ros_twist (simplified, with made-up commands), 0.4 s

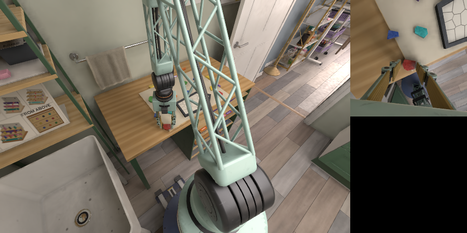R 505 -118 47, 0 0 -100, -59 -81 0, 59. Base. Camera 41 164 784, 50 -38 -77, -60 -80 0

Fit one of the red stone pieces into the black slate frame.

twist: {linear: {x: 0.000, y: 0.001, z: -0.006}, angular: {x: 0.00, y: 0.00, z: 0.00}}
gripper: {position: 0.059}
cmd_vel: {linear: {x: 0.000, y: 0.000}, angular: {z: 0.000}}
